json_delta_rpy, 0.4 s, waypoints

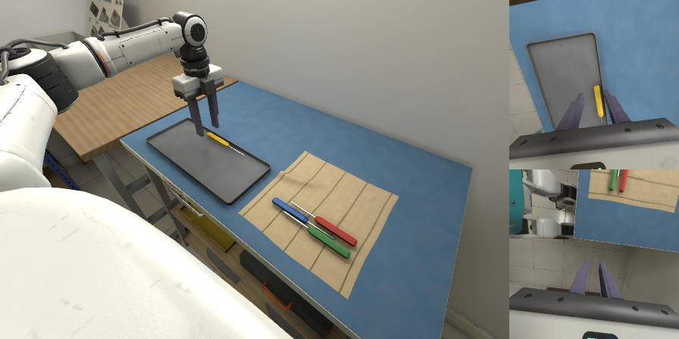R 347 -212 938, 0 1 -100, 100 -7 0, 24. L 494 494 850, 0 -1 -100, 100 -9 0, 48. Base. Camera 135 48 1235, 56 41 -72, 60 -80 0

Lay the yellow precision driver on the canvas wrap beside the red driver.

{"right": {"position": {"x": 0.0, "y": -0.2, "z": 0.3}}, "left": {"position": {"x": 0.7, "y": -0.3, "z": -8.0}, "rotation": {"roll": 0.3, "pitch": -0.2, "yaw": 0.1}}}
